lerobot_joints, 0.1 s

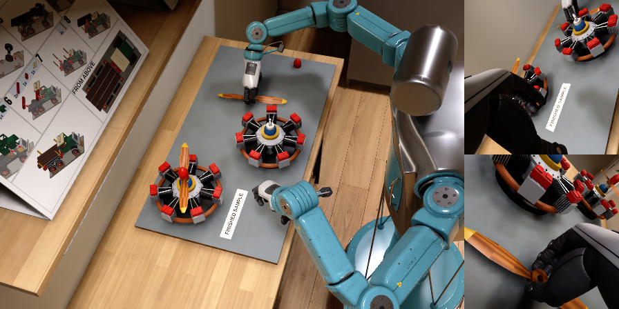R joints 96 60 -93 72 125 -66 -72, 561 -355 28, 0 0 -100, 28 96 0, 18, tips 15 30 124, 21 62 125, 4 65 125. L joints 89 54 -48 112 91 -85 4, 496 201 215, 0 1 -100, -62 78 1, 63, tips 15 -8 124, 21 -86 125, 4 -86 126. Torso joints 212. Base. Camera 491 908 1427, 8 -59 -81, -100 -3 -7
{"right_j1.pos": 95.6, "right_j2.pos": 60.0, "right_j3.pos": -92.5, "right_j4.pos": 71.9, "right_j5.pos": 124.6, "right_j6.pos": -65.9, "right_j7.pos": -72.2, "right_grip.pos": 19, "right_thumb_x.pos": 15.5, "right_thumb_y.pos": 30.4, "right_thumb_z.pos": 124.1, "right_index_x.pos": 21.0, "right_index_y.pos": 62.3, "right_index_z.pos": 125.0, "right_middle_x.pos": 3.7, "right_middle_y.pos": 65.2, "right_middle_z.pos": 125.5, "left_j1.pos": 88.8, "left_j2.pos": 54.1, "left_j3.pos": -47.8, "left_j4.pos": 112.4, "left_j5.pos": 91.4, "left_j6.pos": -85.2, "left_j7.pos": 4.4, "left_grip.pos": 65, "left_thumb_x.pos": 15.1, "left_thumb_y.pos": -7.7, "left_thumb_z.pos": 124.2, "left_index_x.pos": 21.2, "left_index_y.pos": -85.6, "left_index_z.pos": 125.3, "left_middle_x.pos": 3.8, "left_middle_y.pos": -85.5, "left_middle_z.pos": 125.5, "t1.pos": 211.8, "forward.pos": 0.0, "left.pos": 0.0, "turn_left.pos": 0.0}

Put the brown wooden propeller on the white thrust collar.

{"right_j1.pos": 95.6, "right_j2.pos": 60.0, "right_j3.pos": -92.5, "right_j4.pos": 71.9, "right_j5.pos": 124.6, "right_j6.pos": -65.9, "right_j7.pos": -72.2, "right_grip.pos": 2, "right_thumb_x.pos": 16.3, "right_thumb_y.pos": 41.3, "right_thumb_z.pos": 121.3, "right_index_x.pos": 20.3, "right_index_y.pos": 56.2, "right_index_z.pos": 123.0, "right_middle_x.pos": 4.3, "right_middle_y.pos": 60.6, "right_middle_z.pos": 123.8, "left_j1.pos": 88.8, "left_j2.pos": 54.1, "left_j3.pos": -47.8, "left_j4.pos": 112.4, "left_j5.pos": 91.4, "left_j6.pos": -85.2, "left_j7.pos": 4.4, "left_grip.pos": 66, "left_thumb_x.pos": 15.1, "left_thumb_y.pos": -7.4, "left_thumb_z.pos": 124.2, "left_index_x.pos": 21.2, "left_index_y.pos": -85.2, "left_index_z.pos": 125.2, "left_middle_x.pos": 3.8, "left_middle_y.pos": -85.7, "left_middle_z.pos": 125.6, "t1.pos": 211.8, "forward.pos": 0.1, "left.pos": 0.0, "turn_left.pos": 0.0}
